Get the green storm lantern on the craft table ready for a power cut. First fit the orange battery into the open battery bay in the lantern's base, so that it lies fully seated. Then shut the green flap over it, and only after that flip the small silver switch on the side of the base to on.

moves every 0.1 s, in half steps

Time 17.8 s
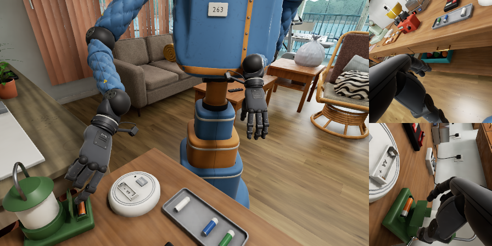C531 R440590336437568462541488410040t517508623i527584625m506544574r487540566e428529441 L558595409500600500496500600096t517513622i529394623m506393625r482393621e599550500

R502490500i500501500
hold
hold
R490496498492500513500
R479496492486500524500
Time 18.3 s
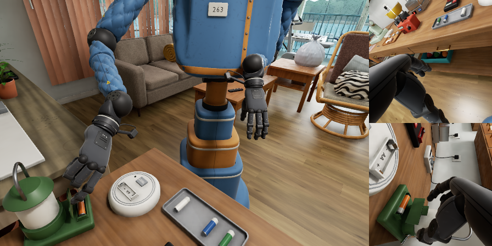C531 R437590336432561460541487410041t517507623i527585625m506544574r487540566e429530442 L558595409500600500496500600096t517513622i529394623m506393625r482393621e599550500

R479500492488500520500
R481504491494500511500
R487510494497500506500
R494512497
R503508505
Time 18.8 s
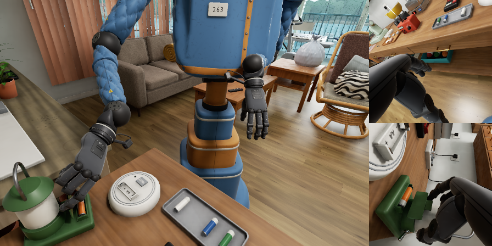C531 R433592333427554457543487410041t517507623i527585625m506544574r487540566e433533441 L558595409500600500496500600096t517513622i529394623m506393625r482393621e599550500

R509504510
R516504513503500496500
R520504514503500492500
R520508514505500493500
R518510511505500493500
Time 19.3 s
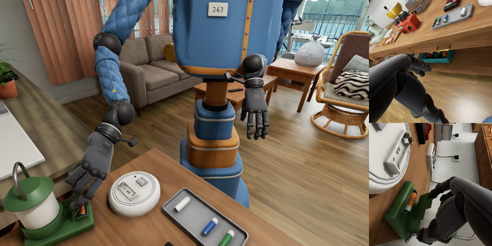C531 R437594336430559459542487410041t517507623i527586625m506544574r487540566e433534442 L558595409500600500496500600096t517513622i529394623m506393625r482393621e599550500

R516512511503500494500
R515512509503500496500i500499500
R511512506
R507510505
R505508505i500499500
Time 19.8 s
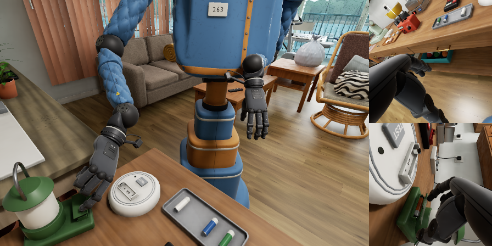C531 R440598338431561460541487410041t517507623i527585625m506544574r487540566e435535443 L558595409500600500496500600096t517513622i529394623m506393625r482393621e599550500

R503504505
R503492505
R501482508t500498500i500502500e484488501
R495472517504502503500
R491472527505504505500
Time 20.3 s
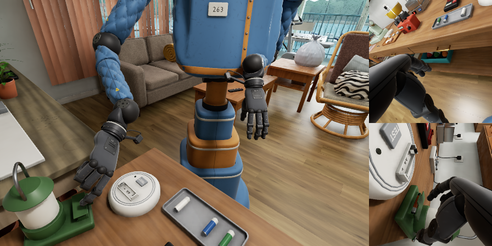C531 R440595340430561462540489409043t517506623i527587625m506544574r487540566e432534443 L558595409500600500496500600096t517513622i529394623m506393625r482393621e599550500

R494482521503502505500i500501500
hold
hold
hold
R487492526506502511500t500497500i500503500
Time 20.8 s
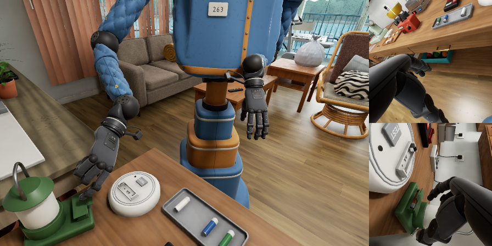C531 R439594342429560463540491409044t516505623i527587625m506544574r487540566e430533445 L558595409500600500496500600096t517513622i529394623m506393625r482393621e599550500

R473488552513504520500
R462492558514504523500t500495500i500505500
R453502551512502522500t500497500i500502500
R446516533511502520500t500495500i500505500
R442530517509502518500t500497500i500502500
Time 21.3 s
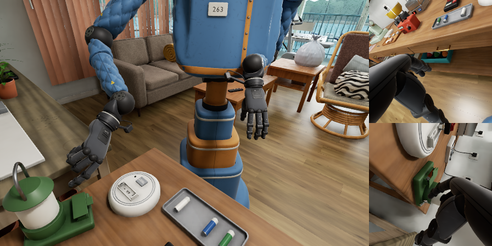C531 R425595355417548472538511408053t516499623i528594625m506544574r487540566e424529451 L558595409500600500496500600096t517513622i529394623m506393625r482393621e599550500

R446540497t500494500i500506500
R452542482t500498500i500502500
R461532479t501495500i501505500
R472520483500500500500
R482506487
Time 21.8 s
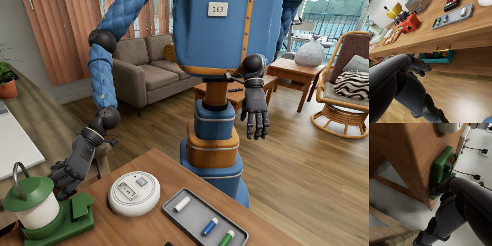C531 R414605351415546472537513408063t517493623i528600625m506544574r487540566e428532447 L558595409500600500496500600096t517513622i529394623m506393625r482393621e599550500

R490498490t500499500
R495490493
R498486500
R499484504
R499482504
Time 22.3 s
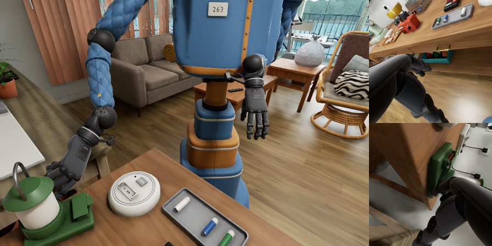C531 R412603350416546472537513408064t517491623i528600625m506544574r487540566e427531446 L558595409500600500496500600096t517513622i529394623m506393625r482393621e599550500

R499482504
R501482504
R501484504
R501484504
Re492492497
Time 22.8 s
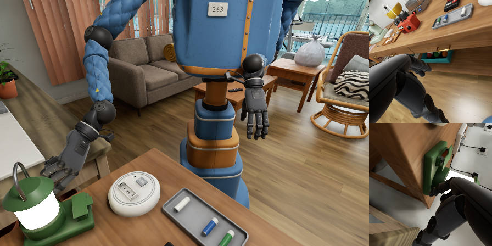C531 R412599350416546472537513408064t517491623i528600625m506544574r487540566e425529447 L558595409500600500496500600096t517513622i529394623m506393625r482393621e599550500

hold
hold
hold
R511484518t500496498i501506498
R523470534501502496500t500496499i501507498
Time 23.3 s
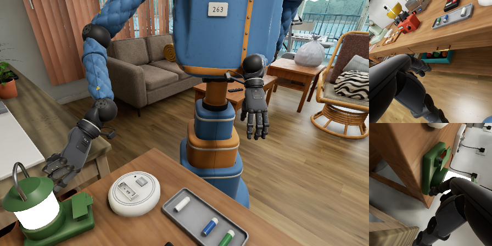C531 R413598352416546472537513408065t517491623i529601625m506544574r487540566e423528448 L558595409500600500496500600096t517513622i529394623m506393625r482393621e599550500

R531458544502504490500t500496499
R541448545502506486500i500501500
R548440543503510482500
R549438537505512481500
R549436535506512479500i500499500
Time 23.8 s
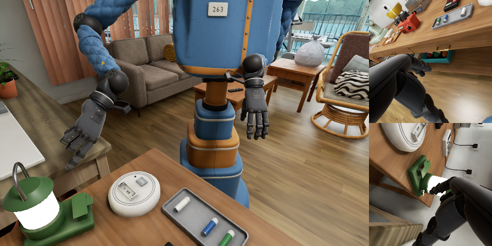C531 R425583364423560480532510406071t517487622i529606623m506544574r487540566e414520455 L558595409500600500496500600096t517513622i529394623m506393625r482393621e599550500

R549438535504510478500
R540450527503510484500
R529464519504508489500
R516480511
hold
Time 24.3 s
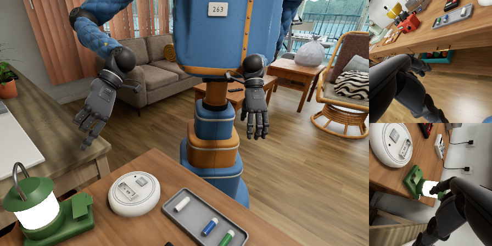C531 R433574369429569486527509404071t517487622i529605623m506544574r487540566e411516456 L558595409500600500496500600096t517513622i529394623m506393625r482393621e599550500

hold
hold
hold
hold
hold
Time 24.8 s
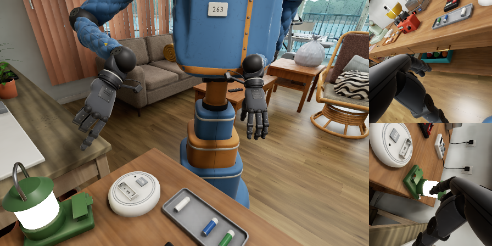C531 R433574369429569487527509404071t517487622i529605623m506544574r487540566e411516456 L558595409500600500496500600096t517513622i529394623m506393625r482393621e599550500

hold
hold
hold
hold
hold
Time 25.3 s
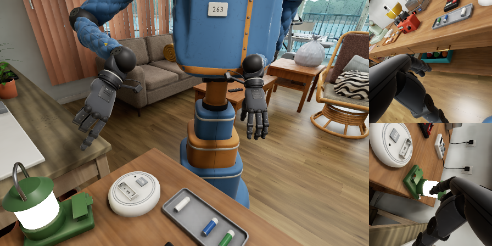C531 R433574369429569487527509404071t517487622i529605623m506544574r487540566e411516456 L558595409500600500496500600096t517513622i529394623m506393625r482393621e599550500

done
